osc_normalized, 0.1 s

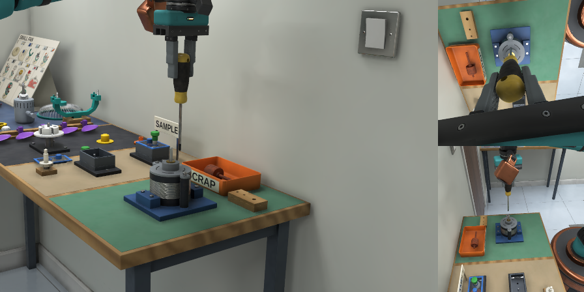R 653 -133 299, 0 0 -100, -98 19 0, 33. Camera -278 -803 442, 83 51 -25, 53 -85 4

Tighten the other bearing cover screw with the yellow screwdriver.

[-0.009, -0.024, -0.017, -0.012, 0.002, 0.276, 0.58]
